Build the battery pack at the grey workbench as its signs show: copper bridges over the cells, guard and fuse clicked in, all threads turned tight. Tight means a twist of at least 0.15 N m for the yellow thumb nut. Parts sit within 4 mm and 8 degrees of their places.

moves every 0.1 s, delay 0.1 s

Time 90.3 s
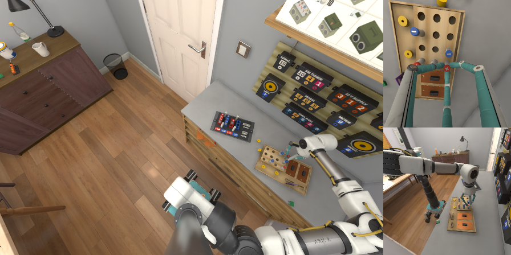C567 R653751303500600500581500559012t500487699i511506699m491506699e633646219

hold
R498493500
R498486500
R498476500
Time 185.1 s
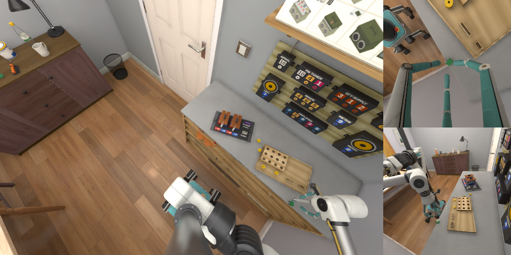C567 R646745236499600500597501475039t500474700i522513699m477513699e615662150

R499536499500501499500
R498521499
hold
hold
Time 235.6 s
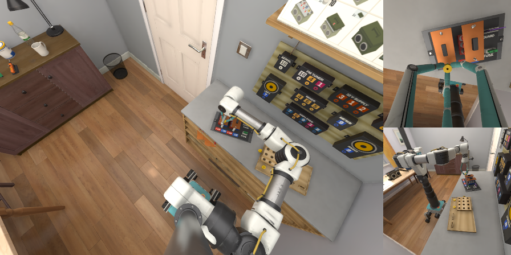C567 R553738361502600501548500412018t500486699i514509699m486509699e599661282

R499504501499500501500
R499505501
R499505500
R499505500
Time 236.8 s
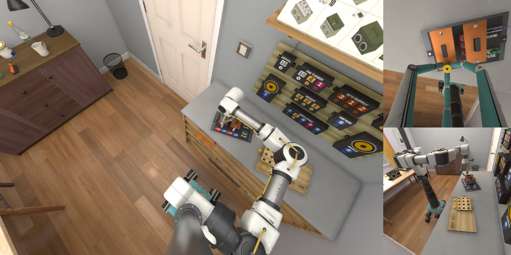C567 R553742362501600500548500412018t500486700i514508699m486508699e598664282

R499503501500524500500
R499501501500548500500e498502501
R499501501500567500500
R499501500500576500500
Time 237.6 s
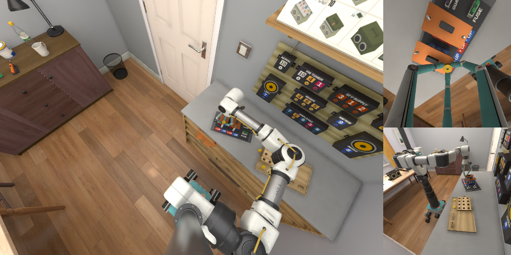C567 R553744362500600499441500419018t500486700i514508699m487509699e598666282

R499501499500582500500e502504498
R499501499500582500500
R499500499500582500500
R499500499499582500500
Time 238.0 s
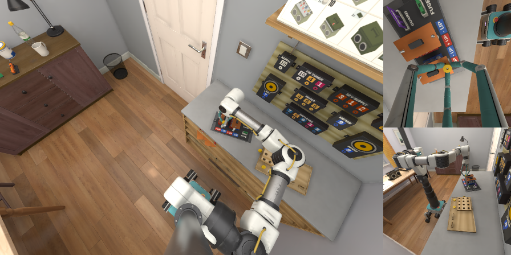C567 R553744362500600500400500494018t500486700i514508699m487509699e598667282

R498500499500582500500e501505499
R498501499500582500500
R498500499500582500500
R497501499500582500500e501507498
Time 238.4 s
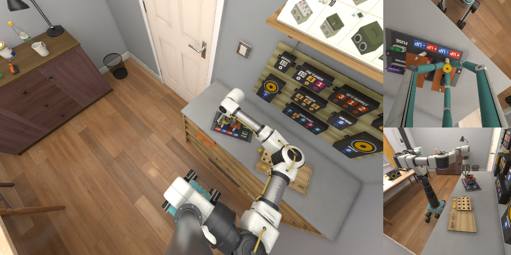C567 R553743361499600500432500573018t500485700i514507699m487509699e599669281

R497500499500582500500
R497500499500582500500t500511496i487493495m510489495
R497500500500581500500e499508499
R497501500500581501500
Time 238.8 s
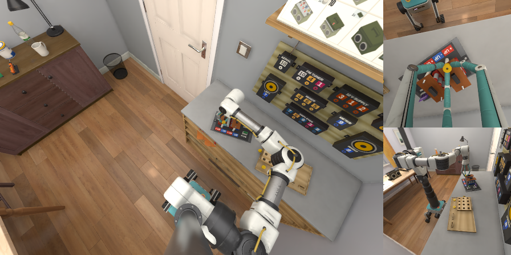C567 R553743361500600501513499599018t500485699i514508699m486508699e599671281

R497500500501581500500
R498500500501581500500e498507501
R498500501500581500500i489492496m513491495
R498500501500581500500
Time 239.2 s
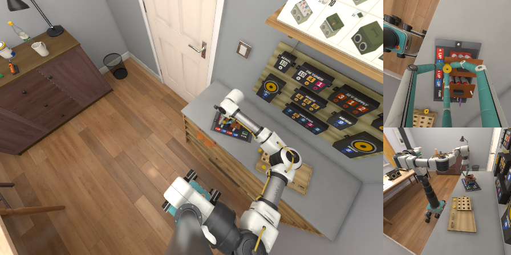C567 R552744361500600501584499554018t500486699i513508699m485508699e598673281

R498500501500582500500
R498500501500578500500e496510501
R498500501500557500500
R498500500500533500500
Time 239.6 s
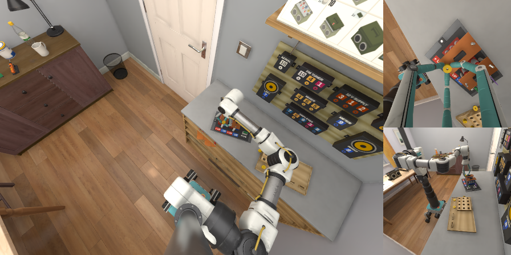C567 R552744362501600501598500481018t500486699i513509699m485508699e597676281

Rt500510497i489490496
hold
hold
hold
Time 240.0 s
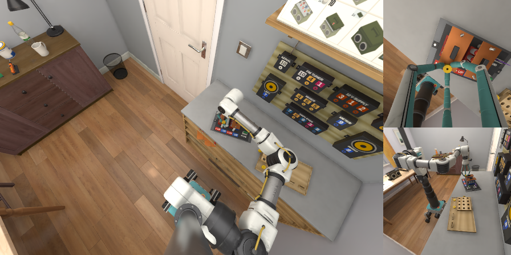C567 R552743362501600500588500453018t500486699i514508699m486509699e597677281

Rt500507498i491494497m509492497
Rt500502499i497498499m503497499
Rt500499500i501500500m499500500
Rt500499500i501500500m499500500
Rt500498500i501500500m498501500
Rt500497500i502501500m498501500
Ri502501500m498501500
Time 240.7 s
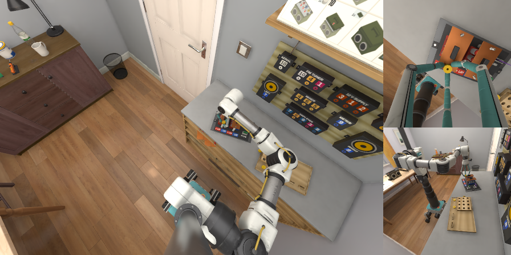C567 R552744362501600500588500453024t500483699i517510699m483511699e597677281

R499499500m499500500
R499498500t500498500m500499500
R499492500
R499486500t500498500
R500484499
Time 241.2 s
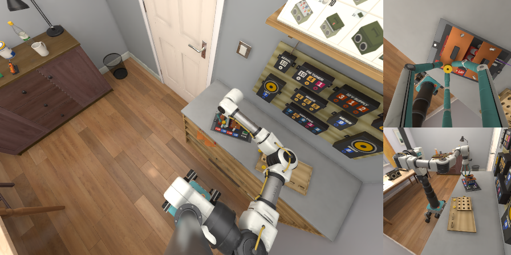C567 R552743361501600500588500453027t500480699i518510699m483510699e597677281

R500487498500496500500
R500492498499476500500m499500500
R500496499499452500500t500502500i498499500m501499500
R499498500499433500500t500507500i493496500m506496500e502491499
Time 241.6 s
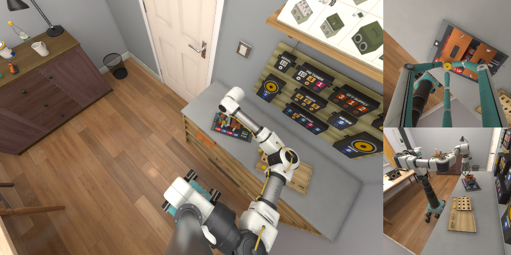C567 R553739361500600500596500472027t500480699i517510699m483510699e597674281

R499499500500424500500t500501500i498499500m501499500
R499499500500421500500t500505499i493496498m507496498
R499499499500419500500t500503500i497498500m503499500
R499499499499419500500e501491501
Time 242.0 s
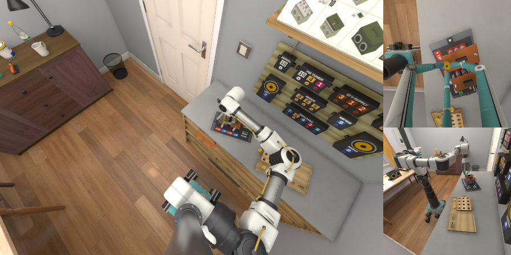C567 R553739361500600500585500552013t500486699i510506698m489506698e598672281

R499499500499418500500t500503501i499499501m501499501
R499499500500419500500t500502499i497498499m503498499
R498499500500419500500t500507498i491495497m509495497e500492501
R498499499500419500500t500501500i499500500m500500501
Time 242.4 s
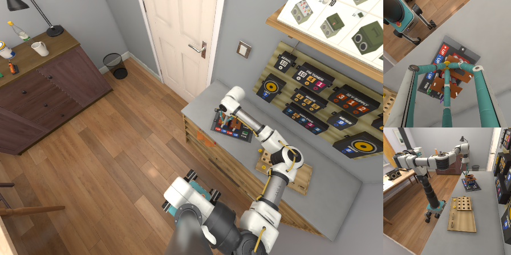C567 R553739361500600500525500597007t500489699i508505699m491505698e598670281

R498499500500418500500t500503499i497498499m502499499
R498499500500418500500t500498502i504502502m497502502
R499499500500418500500t500498501e500494501
R499499500500418500500
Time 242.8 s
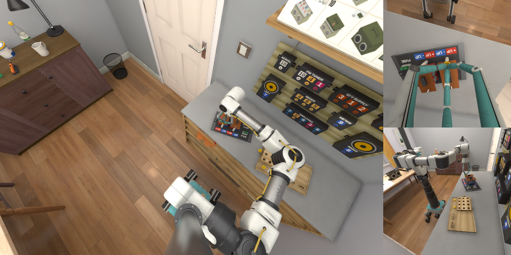C567 R553739361500600500441500581005t500491699i507504699m492504699e599668281

R499499500500419500500i501501500
R499499499500419500500
R499499500500419499500e499494502
R498499500500418499500
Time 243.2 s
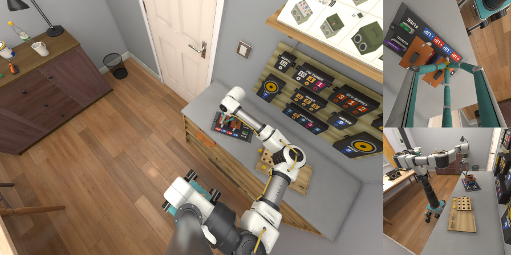C567 R553739361500600500400500495008t500490699i509505699m491505700e599666281

R498499500500418499500
R498499500500418500500
R499499499500419500500e500495501
R499499499500419500500
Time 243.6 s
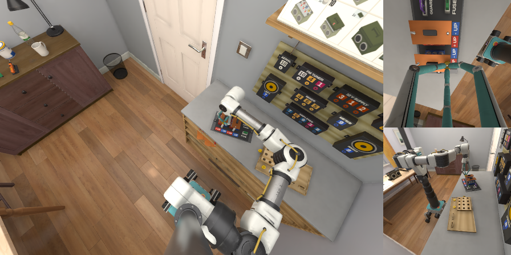C567 R553739361500600500441500420008t500490699i509505699m491505700e599665281

R499499499500418500500
R498499500500418500500
R499500500500422500500e499497501
R499503500500443500500
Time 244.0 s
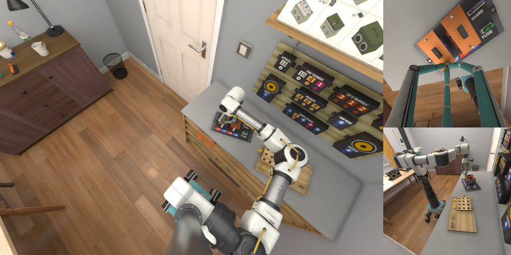C567 R553739361500600500524500403008t500490699i509505699m491505700e599664281

R499506500500471500500
R498505500500510500500
R498504500500543500500
R499503500500566500500
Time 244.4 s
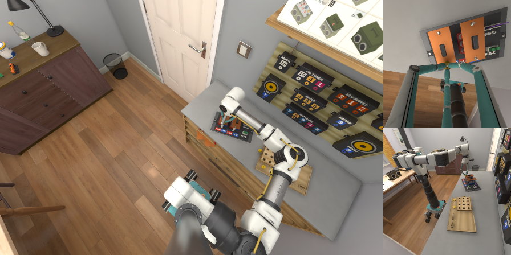C567 R553740362500600500532500405008t500490699i509505699m492506699e599664282

R499503500500577500500e500505500
R499503500500581500500
R498503500500582500500
R498503500500582500500i500501501m498498501
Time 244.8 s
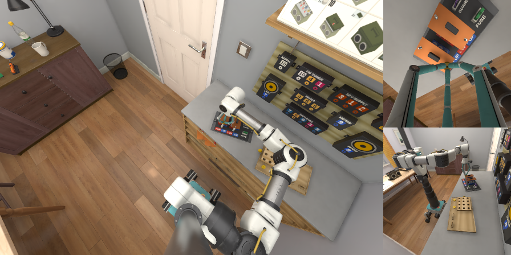C567 R553740362500600500452500412008t500490699i509505699m492507699e599665282

R498503499500582500500e499506501
R499503500500583500500
R499503500500583500500i499502501
R499503500500583500500m497498501e500506499
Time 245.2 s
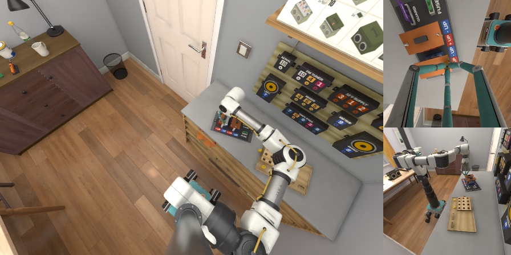C567 R553740362500600501402500480008t500490699i509504699m492506699e599667282

R499503500499583500500
R499503500499583500500
R499503500500583500500i499503501
R499503499500583500500m497499501e500506500
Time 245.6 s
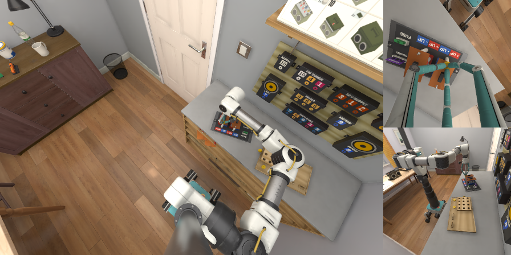C567 R553740362500600500423500563007t500489699i509504699m491504699e599669282

R499503499500583500500
R499503499500583500500i500503501
R499503499499583500500
R499503499499583500500i501502501m498500501
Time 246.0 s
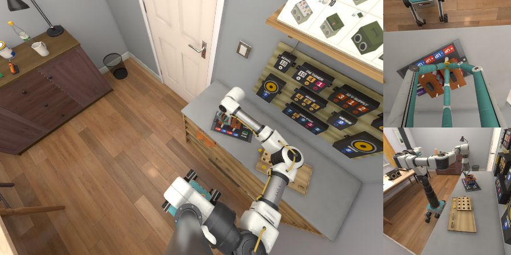C567 R553740362500600501499499600007t500489699i508506699m491505699e598670282

R499503499499583500500i502502501e498510500
R499503499500583500500
R499503499500583500500
R499503499500583500500e498511499
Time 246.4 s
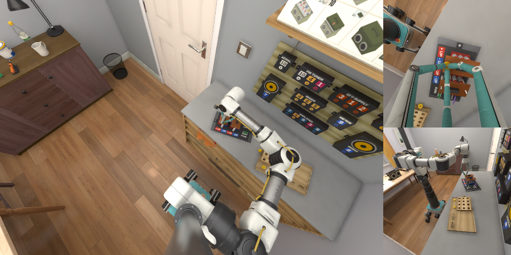C567 R553740362500600500577500564008t500489699i508506699m491505699e598673281

R499503499500583500500i503502501
R499503499500583500500
R499503499500579500500e497512500
R499503499500558500500
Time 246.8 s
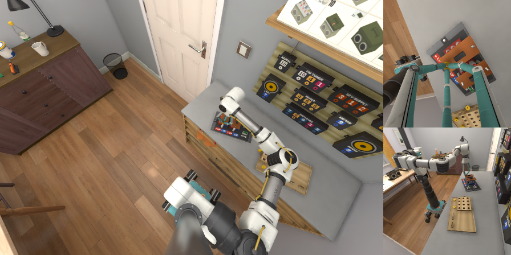C567 R553740362500600500600500492008t500489699i508506699m491505699e597676281

R498503499500535500500
Ri503501501
Rm497499501
hold
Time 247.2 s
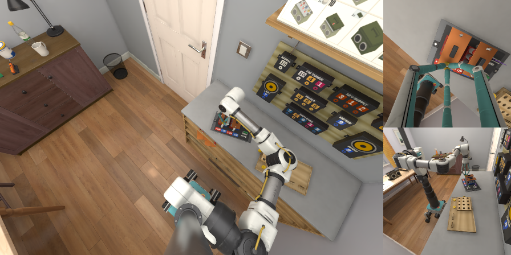C567 R553740362500600500589500455008t500489699i509506699m491506699e597678281

hold
R499500500
R499497500499496500500
R498496500499476500500m496499501
R498496500500453500500
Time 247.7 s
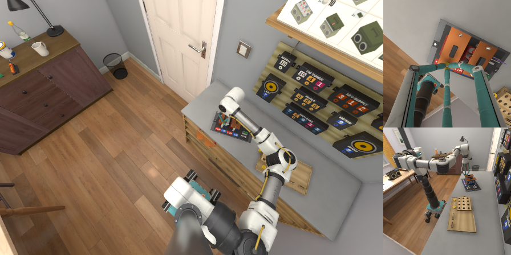C567 R553740361500600500590500456010t500489699i510506700m490504700e597677281

R498497500500434500500i499499500m501501500e503489500
R499498500500425500500m502501499
R499499500500421500500i498499499m503501499
R499499499500420500500
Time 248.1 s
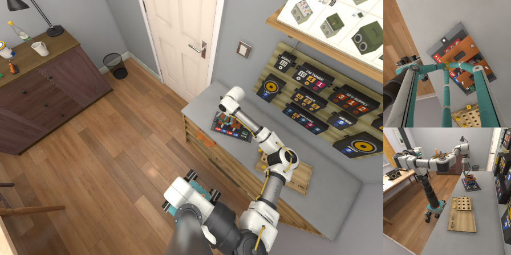C567 R553739361500600500598500522009t500489699i510506700m490505700e597674281

R499499499500419500500e502491500
R499499500500419500500
R499499500500419500500
R499500500499419500500e501491500
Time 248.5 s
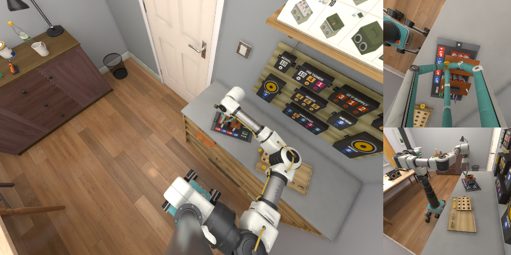C567 R553739361500600500555500583008t500489699i509505699m491506699e598672281

R499499500500419500500
R499499500500419500500
R498499499500419500500
R498499499500419500500e500493501
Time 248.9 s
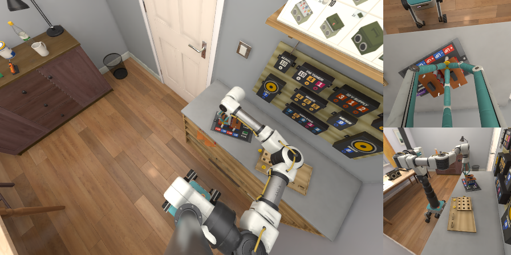C567 R553739361500600500471500596008t500489699i509505699m491506699e599670281

R498499500500419499500
R499499500500419499500
R498499500500419500500
R499499500500419500500e500494501
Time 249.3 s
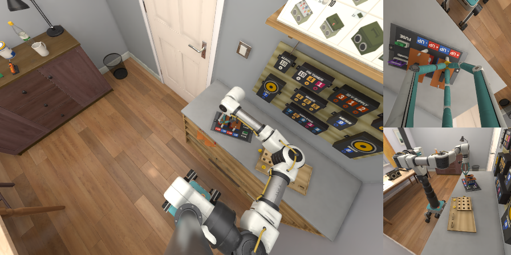C567 R553740361500600500404500529008t500489699i509505699m491506699e599668281

R499499500500419500500
R499499499500419500500
R498499500500419500500
R498499500500419500500e500496500
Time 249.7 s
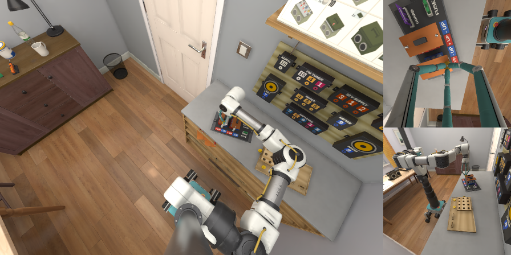C567 R553740361500600500416500445008t500489699i509505699m491506699e599666281

R498499500500418500500
R499499500500418500500
R499499499500419500500e501495499
R499500499500423500500
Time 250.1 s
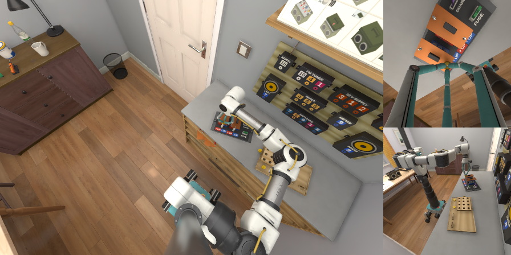C567 R553739361500600500478500402008t500489699i509505699m491506699e599665282

R499503499500443500500
R498506500500471500500
R498506500501510500500
R498503500501543500500
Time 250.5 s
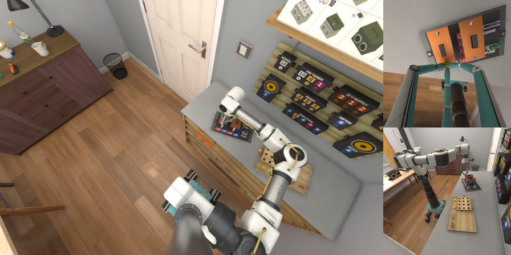C567 R553740361500600500544500410008t500490699i509505699m491506699e599665282

R499503500500566500500e500505500
R499503500500576500500i500501501m499498501
R498503500500581500500
R498503500500582500500e500505499
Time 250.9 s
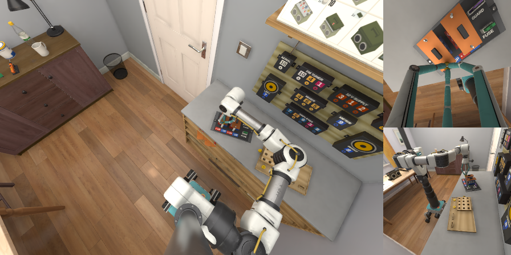C567 R553740362500600500481500402008t500490699i509504699m492507699e599666282

R499503500500583500500
R499503500500583500500i500502501m498497501
R499503500500583500500m497497501
R499503500500583500500e500507499
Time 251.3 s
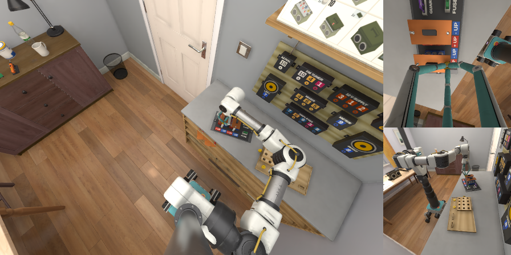C567 R553741362500600501412500452007t500490699i509504699m492506699e599667282

R499503500499583500500i500503501
R499503500499583500500m497498501
R499503500500583500500
R499503500500583500500e499508500
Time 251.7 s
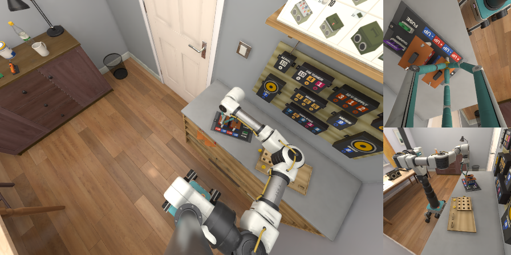C567 R553741362500600500404500527007t500490699i509504699m491504699e599669282

R499503500500583500500i500504501m497500501
R499503500500583500500m497501501
R499503500500583500500e498508501
R499503500500583500500i500503502
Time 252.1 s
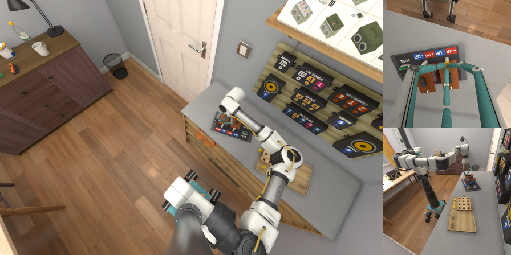C567 R553741362500600500470500595008t500489699i509505699m491503699e598672282

R499503500500583500500i501503502m498502502
R499503500500583500500
R499504499500583500500m498503501e498510500
R499504499500583500500
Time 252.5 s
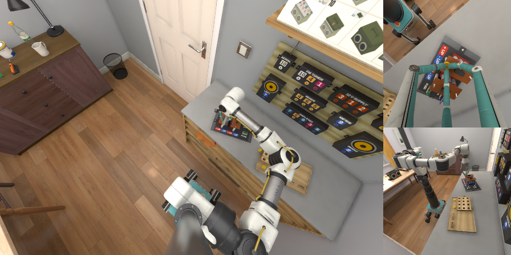C567 R553740362500600501554499584007t500489699i508505700m490504700e598674282

R499504499500583500500i502503501
R500504499500583500500i503503501m499502501
R500504499500583500500
R500503499500579500500e497514499
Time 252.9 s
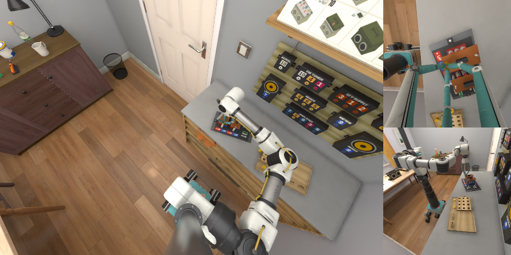C567 R553740362500600501599500511008t500489699i508505699m491506699e597678282

R499503500500558500500
R499503500500535500500i503503501
hold
Rm498500501
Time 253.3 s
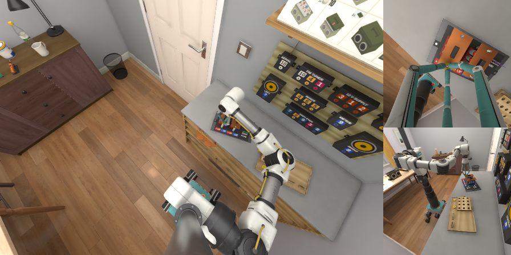C567 R553740362501600500590500456008t500489699i509505699m491506699e596680281

Ri503502502m498500502
Rm498499502
hold
R499500499m497499501
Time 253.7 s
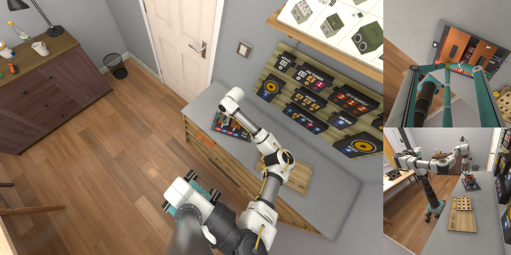C567 R553740362501600500587500451008t500489699i509506700m491506700e596680282

R499497499499496500500
R499497499499476500500
R499497500500453500500i502502501
R499497500500434500500i500500499m501500499e504489499
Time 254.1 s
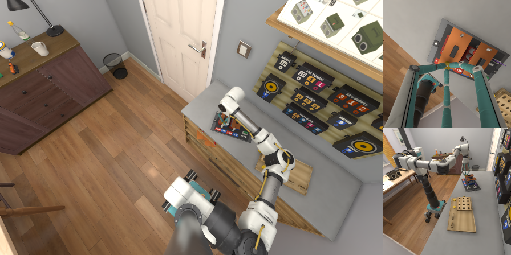C567 R553740361500600500593499463011t500489699i511507701m489505701e596679281

R499498500500424500500i498498498m502500499
R499498499500420500500i498498499
R499499499500419500500e503488501
R499499500500419500500
